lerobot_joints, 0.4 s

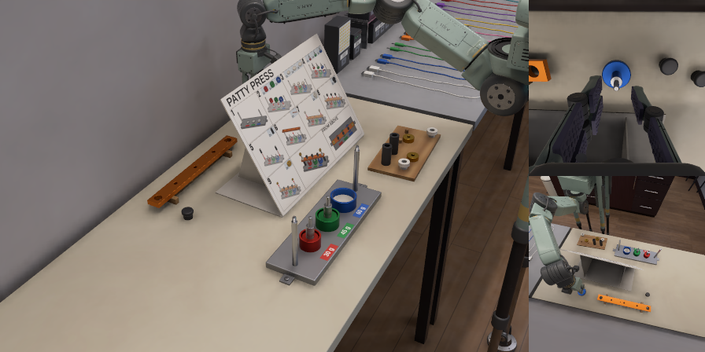R joints 7 122 -120 57 -47 86 -140, 835 207 953, 0 0 -100, 0 -100 0, 35. Torso joints 607. Base. Camera -9 1510 1756, 44 -70 -56, -86 -51 -4
{"j1.pos": 6.6, "j2.pos": 121.8, "j3.pos": -120.1, "j4.pos": 57.0, "j5.pos": -47.4, "j6.pos": 85.9, "j7.pos": -139.8, "grip.pos": 29, "t1.pos": 607.3, "forward.pos": 0.0, "left.pos": 0.0, "turn_left.pos": 0.0}

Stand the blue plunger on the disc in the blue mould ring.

{"j1.pos": 10.1, "j2.pos": 115.2, "j3.pos": -111.9, "j4.pos": 61.2, "j5.pos": -57.4, "j6.pos": 84.8, "j7.pos": -135.1, "grip.pos": 29, "t1.pos": 608.3, "forward.pos": -0.1, "left.pos": 0.0, "turn_left.pos": 0.0}
